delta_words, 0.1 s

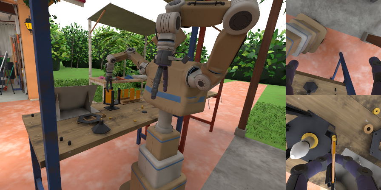R -308 308 1299, 0 100 -3, -26 -3 -97, 0, tips 0 -7 145, 0 6 146. L 75 105 502, 0 100 0, -40 0 -92, 126, tips 0 75 146, 0 -74 147. Base. Camera 515, 2 24 97, 100 -9 0

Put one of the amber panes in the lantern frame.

R down 7 near 1 tipaway 0t500523486i500466477 L right 0t500500500 B500500500
